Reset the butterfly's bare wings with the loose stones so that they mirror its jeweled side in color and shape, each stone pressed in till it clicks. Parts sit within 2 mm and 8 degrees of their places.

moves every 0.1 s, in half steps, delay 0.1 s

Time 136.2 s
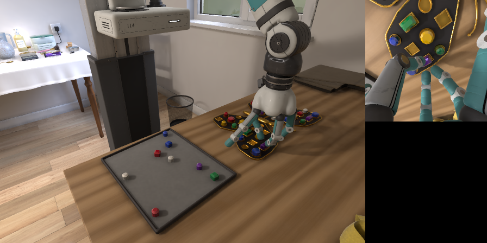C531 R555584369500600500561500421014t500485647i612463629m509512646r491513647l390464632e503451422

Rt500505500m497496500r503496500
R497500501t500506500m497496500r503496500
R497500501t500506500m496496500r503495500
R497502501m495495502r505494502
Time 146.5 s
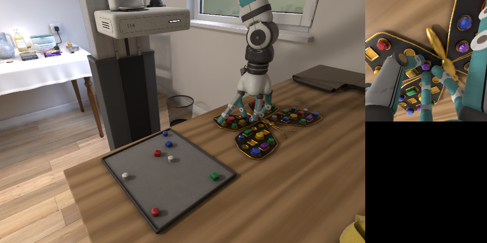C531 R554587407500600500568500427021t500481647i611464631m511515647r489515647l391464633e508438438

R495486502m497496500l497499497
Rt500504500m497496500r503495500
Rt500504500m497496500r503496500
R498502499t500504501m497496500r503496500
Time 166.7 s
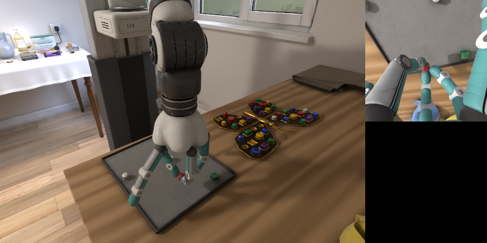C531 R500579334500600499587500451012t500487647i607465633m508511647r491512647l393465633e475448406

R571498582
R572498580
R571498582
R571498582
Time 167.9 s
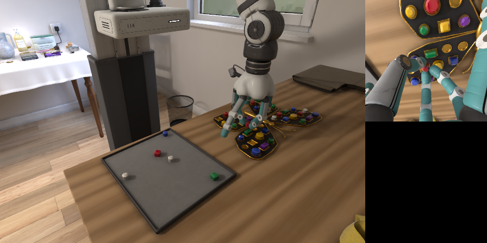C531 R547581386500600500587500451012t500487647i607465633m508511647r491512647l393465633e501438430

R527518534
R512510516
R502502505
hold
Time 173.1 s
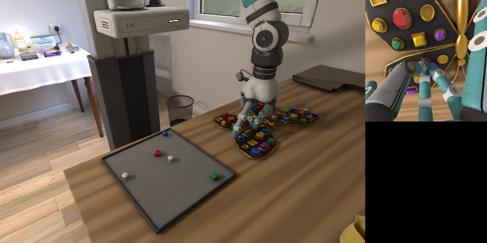C531 R554587392500600500587500451000t500494646i605466637m507504649r495503650l397466637e507443431

R494516504t500503498i501500499m496498498r504497498l500500499
R494492504t500500501i501500499m499500500r500500501l502501501
R483470499500498500500t500499500m501501499
R467456490500494500500t500499500i504499497m500502499r499502498l499500500
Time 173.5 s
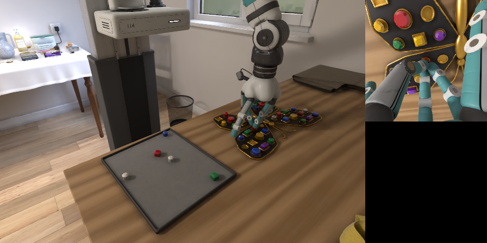C531 R554585392500600500587500451000t500493647i602467639m507505649r493504651l397466636e506442432

R444450479500490500500t500495499i505498496m501504498r498506498l495498496
R422456470500488500500t500492500i510497492m502506498r497508498l494498495
R405466462500486500500t500489500i507497494m503509498r496510498l493498495
R400480460500486500500t500490500i507498494m504508499r496508498
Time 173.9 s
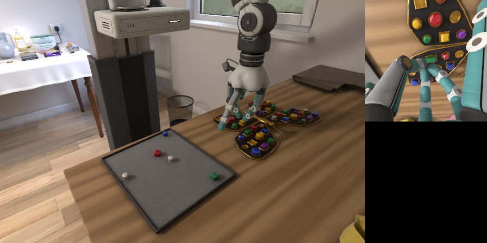C531 R540576387500600500591500458009t500488646i606466635m508509647r492509648l392465633e498433431

R400492458500486500500t500494500m503506500l497499497
R398498459500486500500i503499497r498503500
R398498459499486502500l499499499
R398498459499486502500l496499496
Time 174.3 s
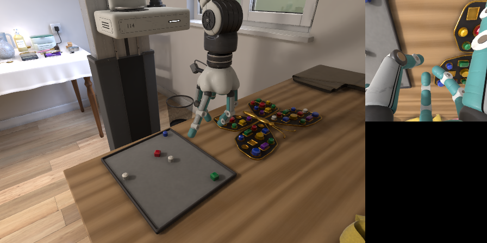C531 R519574378501600500595499468023t500480646i611464631m512515646r489515646l391465632e486428427

R398500459499486502500i503499497l496499496
R398500459500486500500i503499497
R403498462500486500500l497499497
R411498463499486502500l498499498
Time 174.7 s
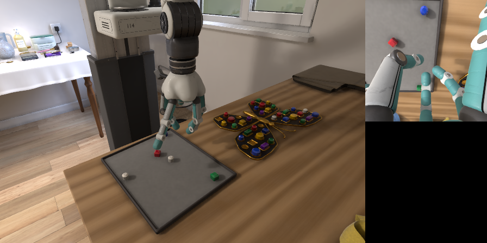C531 R497575369501600500598499479024t500480646i611464631m512516646r488516647l390465632e475427421

R428498470499488502500
R445500480499490502500l497499497
R465500489499492502500
R485498495
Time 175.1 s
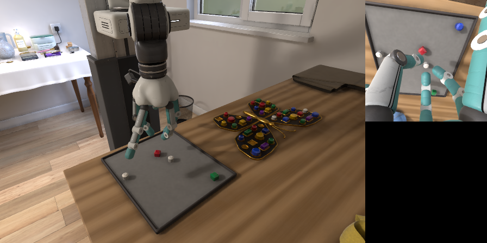C531 R482575363500600500599500487024t500480646i611464631m512516646r488516647l389464631e467427418

Rl498499498
hold
hold
hold
hold
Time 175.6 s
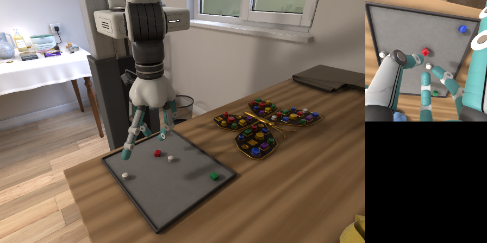C531 R482574363500600500599500488024t500480646i611464631m512516646r488516647l387463629e466427418

R501500503
hold
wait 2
R497528501501502498500
R496558500501504498500
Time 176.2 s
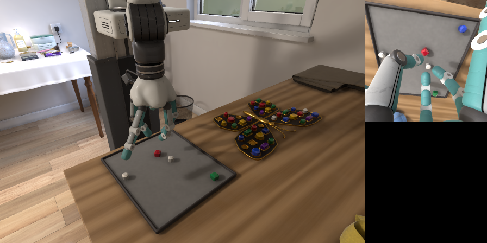C531 R482575363500600500599500488024t500480646i611464631m512516646r488516647l387463629e466427418

R497564501
R499548502
R499532502
R497518501
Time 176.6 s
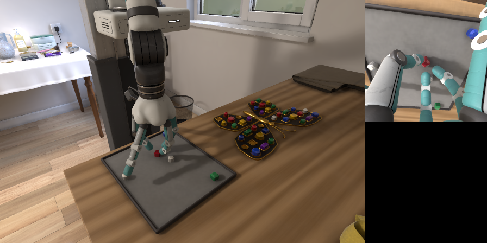C531 R482587363500600501599500487024t500480646i611464631m512516646r488516647l387463629e467435411

R498508499
hold
R499498502
Rt500501500i501500498m499499500r501499500
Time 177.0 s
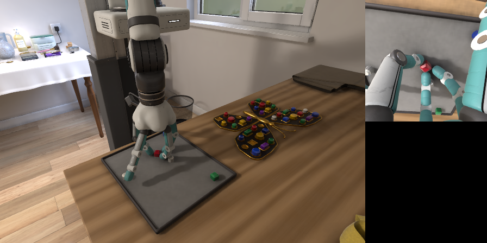C531 R482589363500600501599500487024t500480646i611464631m512516646r488516647l387463629e468438410

Rt500505500m497496500r503496500
hold
Rt500505500i503499497m497496500r503496500
Rm497496500r504495500
Rt500502499m499499499r502498499l501500501
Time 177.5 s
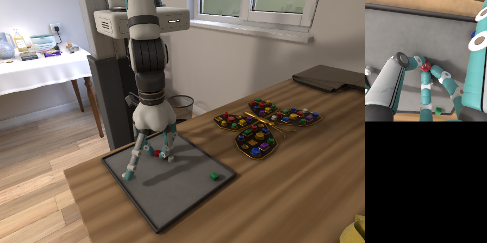C531 R482589363500600500599500487016t500484647i609465633m510513647r490513647l387463629e468437410

Ri502499498l502501502
hold
Ri501500499l502501502
Ri501500499
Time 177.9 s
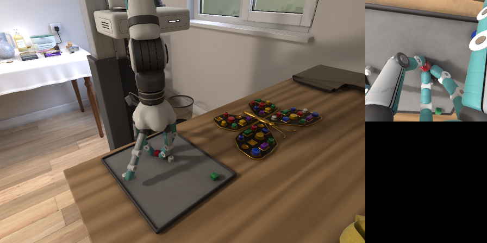C531 R482589363500600500599500487016t500484647i609465632m510513647r491513647l388464630e468437410

hold
hold
R499490502
R499482502
R499478502
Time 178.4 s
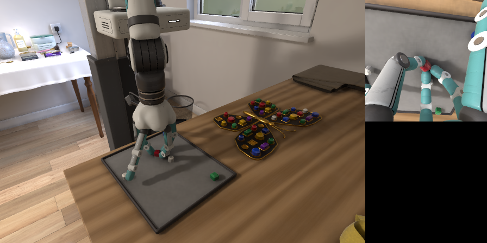C531 R482589363500600501599500487016t500484647i608465634m510513647r491513647l389464631e468437410

R504476502
R524472504498490499500
R550470511500480500500
R578472517500474500500
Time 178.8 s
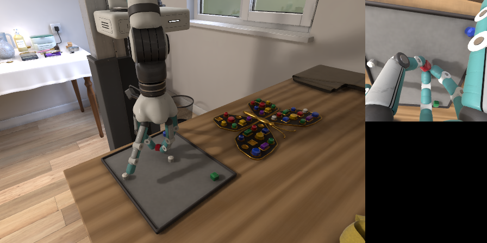C531 R484584363501600500599499489016t500484647i608465634m510513647r491513647l389464631e468433413

R597476519500468500500
R607486521500466500500i502499498r500497498l501500501
R608492522500468500500
R608498524500468500500
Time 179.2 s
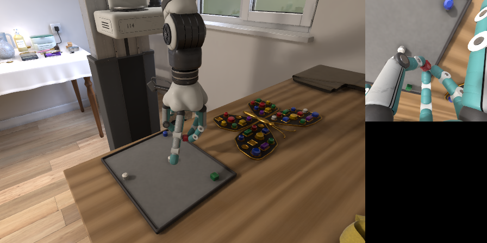C531 R504579367500600500599500512016t500484647i607465634m509513647r491513647l389464631e478432418

R607500521501466498500
R607502521501466498500
R604504522501468498500m500499500r501499500
R594512520498468499500
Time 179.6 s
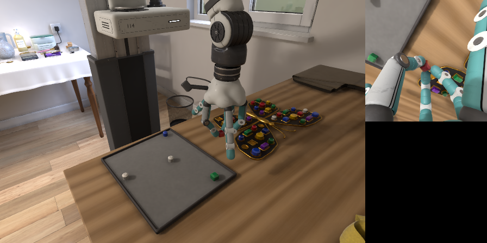C531 R527579371500600500593500536016t500484647i607465635m509513646r490512647l390464632e490436422

R582518517498468499500
R562520512501472498500
R541518507501478498500
R518510504
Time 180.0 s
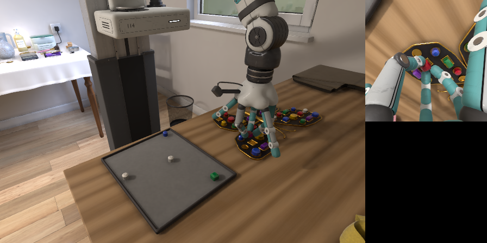C531 R546583375499600500582501557016t500484647i607465635m509513647r490513647l390464632e500443424

R504502502
hold
hold
hold
hold
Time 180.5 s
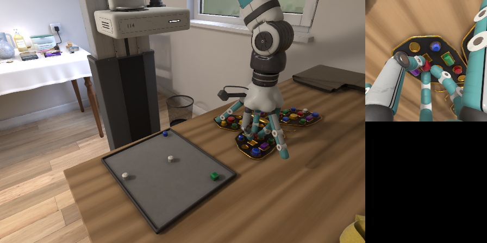C531 R549585375500600500580500561016t500484647i607465635m509513647r490513647l390464632e502445424

R496498500
hold
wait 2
R498506499
R498514499500498500500
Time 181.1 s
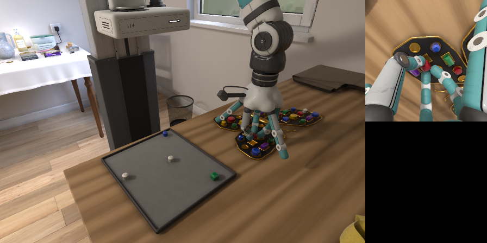C531 R548585375500600500580500561016t500484647i607465635m509513647r490513647l390464632e502445424

R497516501
R497512501
R498508499
R498504499
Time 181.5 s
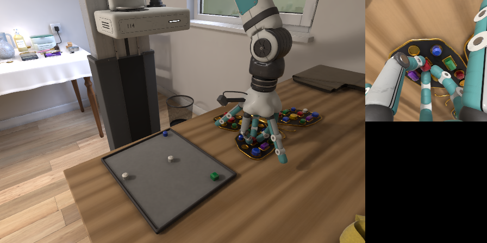C531 R548588375500600500579500561016t500484647i607465635m509513647r490513647l390464632e502448423

hold
hold
Ri502499498
Rt500501500i501500499r500499500
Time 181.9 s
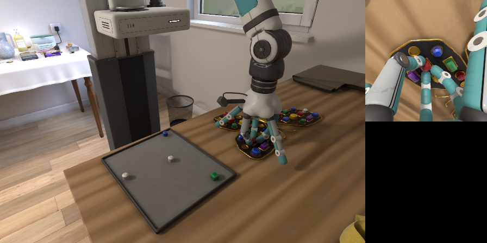C531 R548589375500600500579500561016t500484647i607465635m509513647r490513647l390464632e503448423

Rt500499500i501500500m500501500r500501500
Rm501501500r499501500
Rt500499500
Rt500499500i501500500m501501500r499501500
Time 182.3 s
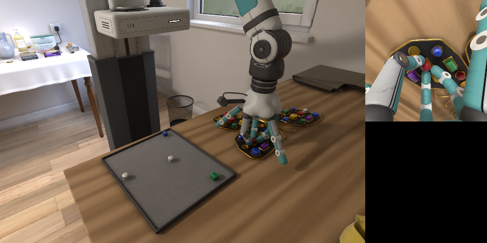C531 R548589375500600500579500561018t500483647i606466635m510514647r490513647l390464632e503448423

Rt500497500i499500501m502502500r498503500
Rt500498500i503499498l498500499
Ri504499497l498499498
Ri505498496m500501500l498499498
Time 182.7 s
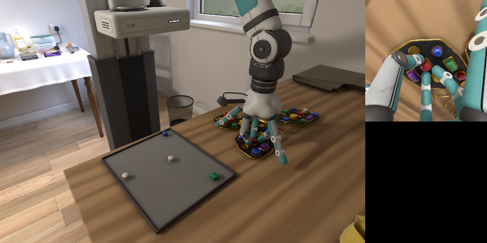C531 R548589375500600500579500561023t500481647i608465634m511515647r488516647l390464632e503448423

R497496501i504499496l498499498
R497486501
R498476499t500503500i502499498m499498500r502497500l498500498
R496474498t500506500m497496500r504495499
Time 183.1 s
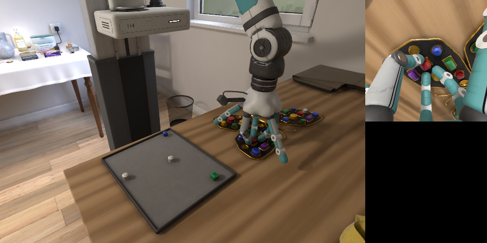C531 R548587375500600500579500561024t500480647i612464630m511516647r488516647l389464631e502448423

R494480499m497496500r504495499
R494490499t500506499m497495499r504495499l498499498
Rt500506500m497495500r503496500
Rt500506500m497496500r503496500
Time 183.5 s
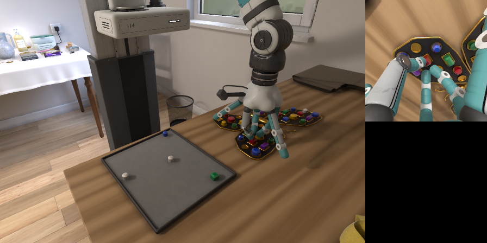C531 R548584375500600500579500561011t500487647i613463629m508511647r492511647l390464632e501445424

R498500499t500505500m497496500r503496500
Rt500506500m496495500r504495500
R497502501m495494502r505494502
R497504501t500503498m494494500r505494500
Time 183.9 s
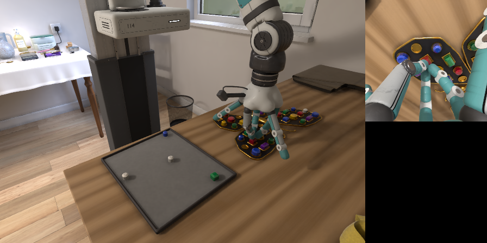C531 R548585375500600500579500561001t500494647i613463629m507507648r493507648l389464631e501445424

R497508501t500512493i497501502m491490492r509489493l501500500
R497514501t500514491i496502504m489487489r512486490l502501502
R497520501t500515491i494502505m488488489r512487490l508503507
R494526499t500510495i494502505m490490493r510490493l509503507
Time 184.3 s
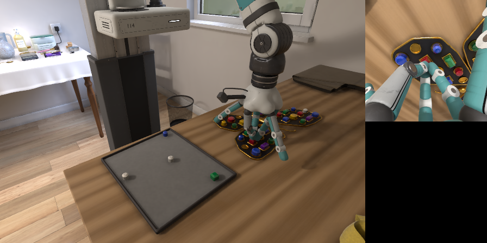C531 R548586375500600500579500561000t500497646i610464631m507506650r494505650l392465633e502446424

R494528499t500505497i494502505m492493495r507493495l506502505
Rt500505498i494502505l500500499
Ri496501503
Ri500500499l495498496
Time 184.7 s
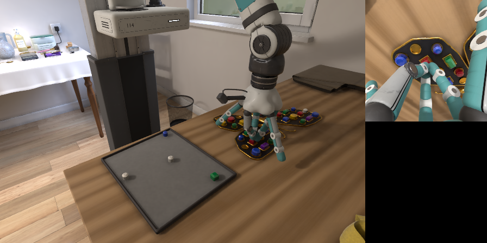C531 R548586375500600500579500561000t500498645i603467637m507506650r494506651l397467638e502447423

Ri503499498l494498495
R496526500t500504498r507492495l497499497
R496504500t500498499i504499497m495496496r504496496l496499497
R492482499t500489501i505498496m502506499r497506499l496499496
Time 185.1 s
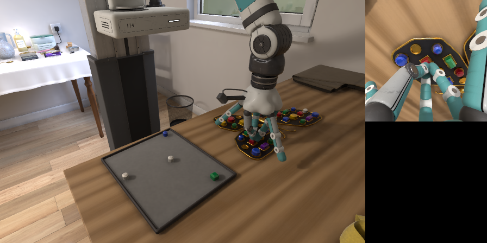C531 R548586375500600500579500561000t500498646i606466635m507507650r494507651l396466637e502447423

R484466486500502500500t500484501m504509497r495508497
R472454474t500485502m505509498r494511499
R457456459500502500500t500490501m504507498r496507498l496499496
R447462446500504500500t500496500i504499496
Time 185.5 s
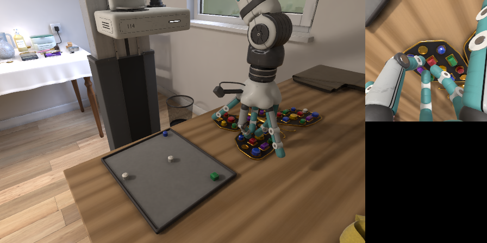C531 R544579371500600500580500560019t500482647i609465633m510514647r490514648l395466636e499443423

R441472437l495498496
R438482433500504500500
R435490434i502499498
R437496435498504499500l496499497
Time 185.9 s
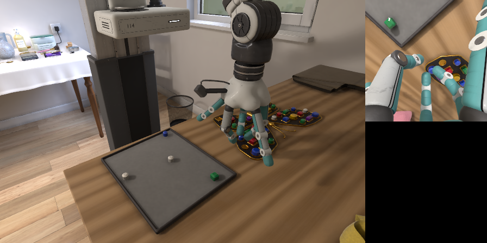C531 R532574357500600500581500558024t500480647i609465633m512516647r489516647l392465634e491441419

R442500439l496499496
R447500446500502500500i504499496
R460498458500502500500l497499497
R471498472499502502500
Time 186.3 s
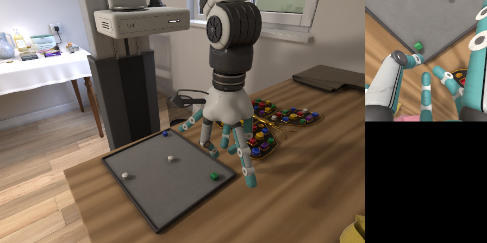C531 R520574344501600500582499557024t500480647i609464633m512516647r488516647l389464630e484444413

R484498486499502502500
hold
hold
hold
hold
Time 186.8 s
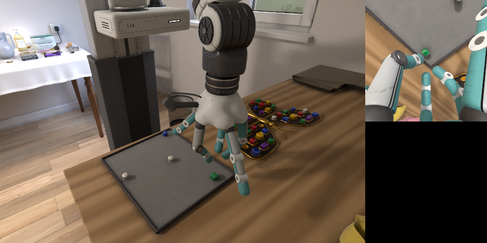C531 R517574341500600500583500556024t500480647i609465633m512516647r488516647l387463629e482445411

hold
R500498500
hold
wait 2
R499530502
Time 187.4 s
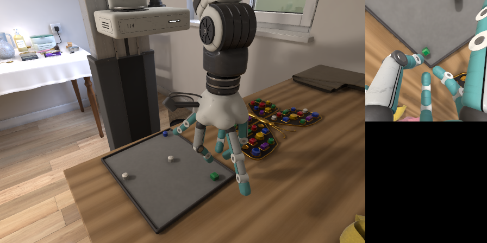C531 R517574341500600500583500556024t500480647i609465633m512516647r488516647l387463629e483445411

R499558502
R497564501
R497548501
R497532501
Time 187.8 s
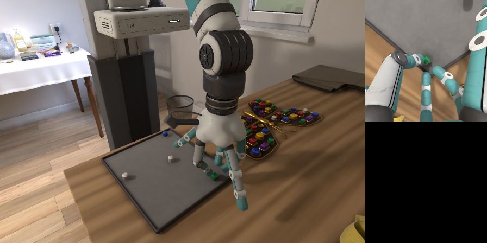C531 R517585341500600500583500556024t500480647i609465633m512516647r488516647l387463629e484452408

R499518502
R499508502
hold
R497498501
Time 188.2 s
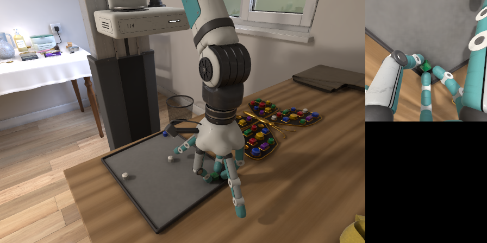C531 R517589341500600500583500556024t500480647i609465633m512516647r488516647l387463629e485455407

Rt500502500m499499500r501498500
Rt500506500m497496500r503495500
hold
Rt500506500m497496500r504495500
Rt500501499m497495499r501499499
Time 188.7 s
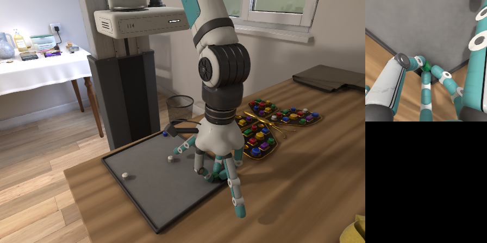C531 R517589341500600500583500556017t500484647i609465633m510514647r490513647l387463629e485455407

Rt500503498m499498499r502497498l501500501
Ri502499498l503501502
Rm499500499l504501503
Rl504501503
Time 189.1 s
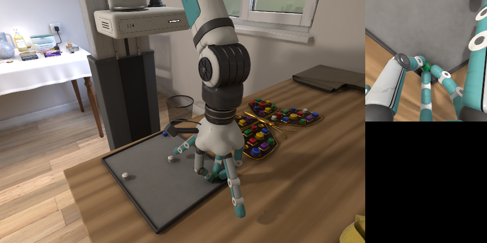C531 R517589341500600500583500556016t500484647i609465633m510513647r491512647l389464631e485455407

Ri502500499m499499499
hold
hold
R499490502
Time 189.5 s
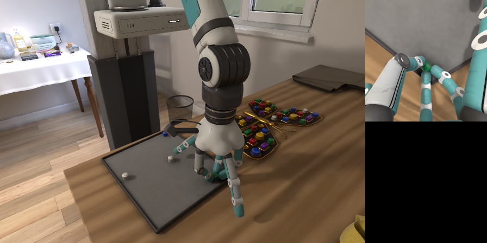C531 R517589341500600500583500556016t500484647i609465632m510513647r491513647l392465633e485455407

R499482502i499500501r501498499l501500501
R499476502
R498476505
R502472525i500500499
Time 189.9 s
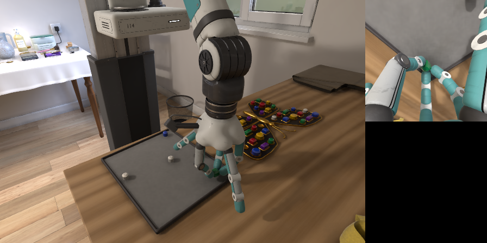C531 R517586342500600500583500556016t500485647i609465633m510513647r491513647l392465633e484453408

R508470552
R514472583500498500500
R516476601500496500500
R517484610
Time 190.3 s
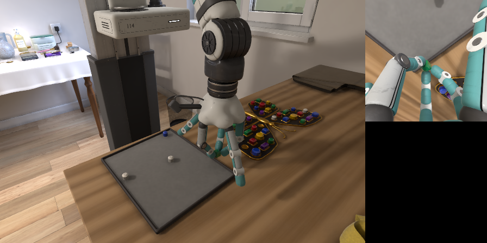C531 R520580355500600500583500556016t500485647i606466635m510513647r491513647l393465633e485444413

R517494610500498500500
R517498610502496501500
R517498610
R517502610501498498500
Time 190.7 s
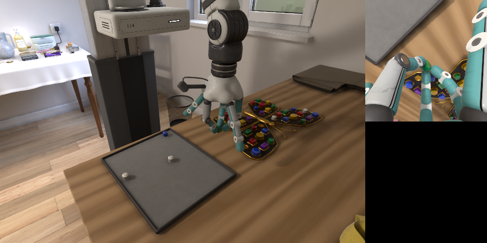C531 R524579379499600500581501558016t500485647i606466636m510513647r491513647l393465633e489433424

R515506609501498498500
R515512600502496501500
R514518587
R508522565501498498500
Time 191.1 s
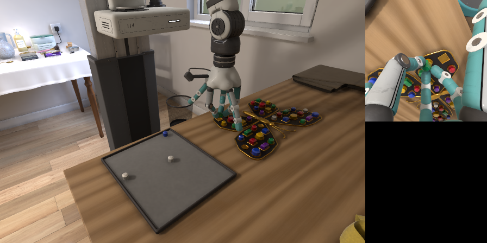C531 R528581401499600499580501560016t500485647i606466636m510513647r491513647l393465634e494428433

R505520544501498498500
R501512522
hold
hold
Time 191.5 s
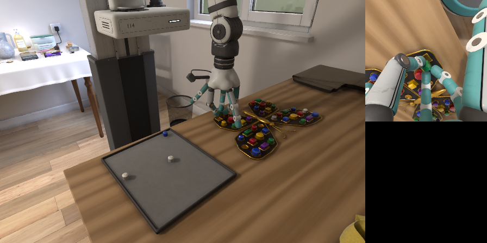C531 R529585409500600500579500561016t500485647i606466636m510513647r491513647l393465634e498429437

hold
hold
R498506499
R498514499
R498516499
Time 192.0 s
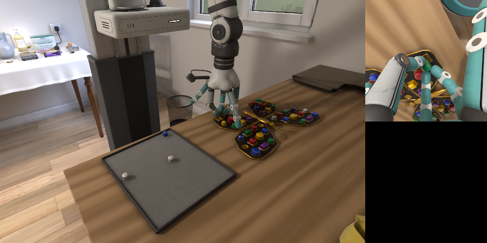C531 R529585409500600500579500561016t500485647i606466636m510513647r491513647l393465634e498429436

R498512499
R497508501
R497504501
hold
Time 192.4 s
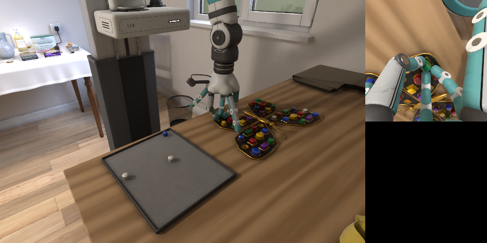C531 R529589409500600500579500561016t500485647i606466636m510513647r491513647l393465634e500432435

hold
hold
Rt500502499i502499498r501499499
Rt500501500i501500500m499500500r501500500
Rt500499500m500501500r500501500
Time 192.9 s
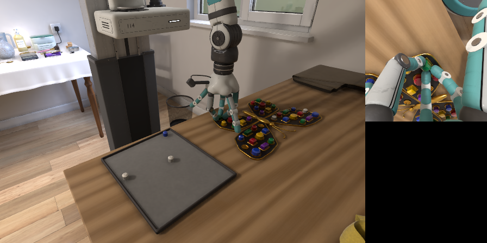C531 R529589409500600500579500561016t500484647i605466636m510513647r491513647l393465634e500432435

Rt500499500m501501500r499501500
Rt500499500m501501500r499501500
Rt500498500m502502500r499501500
Rt500497500m502503500r498503500
